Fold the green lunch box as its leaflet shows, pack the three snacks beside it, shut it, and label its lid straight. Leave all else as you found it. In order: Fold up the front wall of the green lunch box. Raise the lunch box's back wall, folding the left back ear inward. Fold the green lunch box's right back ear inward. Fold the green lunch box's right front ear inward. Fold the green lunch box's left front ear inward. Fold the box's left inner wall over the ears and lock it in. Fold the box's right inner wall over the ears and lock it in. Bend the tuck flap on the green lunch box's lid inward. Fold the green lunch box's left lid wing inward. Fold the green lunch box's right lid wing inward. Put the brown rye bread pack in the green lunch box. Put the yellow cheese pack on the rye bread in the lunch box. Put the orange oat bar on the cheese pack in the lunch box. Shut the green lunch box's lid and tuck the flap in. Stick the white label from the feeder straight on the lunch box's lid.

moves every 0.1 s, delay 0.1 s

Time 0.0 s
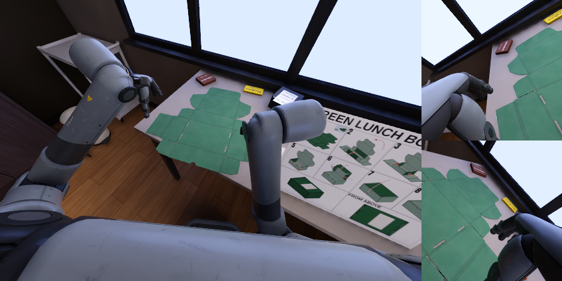C555 R534598322500600500508500600096t517487622i529606624m506607625r482607621e541621248 L442586353500600500491500400096t517513622i529394623m506393625r482393621e389590275 E505555

hold
R500498500 L500498500
R500492500e500492500 L500492500e500492500
R500485500e500484499 L500485500e500484499
R500479499e500479500 L500479500e500479500
R500475499e499478505 L500475499e500478503
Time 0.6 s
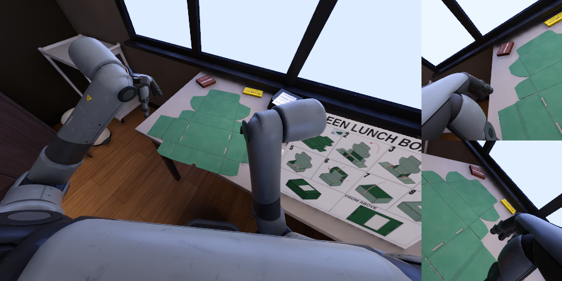C555 R534598322500600500508500600096t517487622i529606624m506607625r482607621e541622249 L442586353500600500491500400096t517513622i529394623m506393625r482393621e389591275 E505555

R500475500e496478505 L500474500e500478503
R500479501e498479501 L500478500e500480501
R500481500e502480499 L500481500e500480499
R500480499e501480500 L500481500e500480499
R501479499e497479500 L500480500e500480500
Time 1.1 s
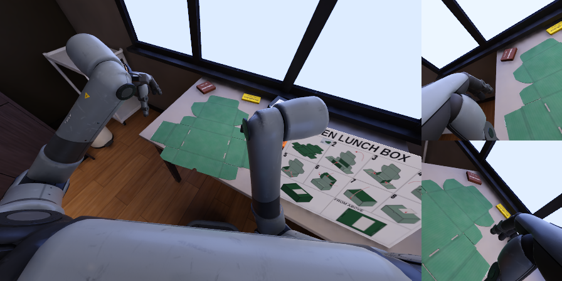C555 R534596322500600500508500600096t517487622i529606624m506607625r482607621e541622250 L442585353500600500491500400096t517513622i529394623m506393625r482393621e389591276 E505555

R500480500e500480500 L500480500e500480500
R500481501e503480500 L500481500e500480499
R500482500e503480498 L500482500e500481499
R500485500e502481493 L501485499e500482497
R500492500e501488494 L501492499e500489497
